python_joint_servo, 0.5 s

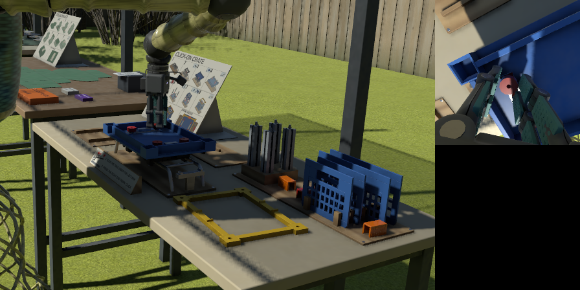R joints 92 21 69 110 -96 -70 128, 608 74 130, 0 0 -100, -62 -78 0, 30. Torso joints 716. Base. Camera -112 -1554 562, 48 83 -27, 87 -49 5
arm.servo_j([1.606, 0.366, 1.199, 1.920, -1.670, -1.222, 2.238])
arm.gripper.move(0.030)
torso.move(0.716)
base.move(0.000, 0.000, 0.000)

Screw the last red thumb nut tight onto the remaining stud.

arm.servo_j([1.646, 0.360, 1.177, 1.926, -1.635, -1.206, 1.233])
torso.move(0.704)
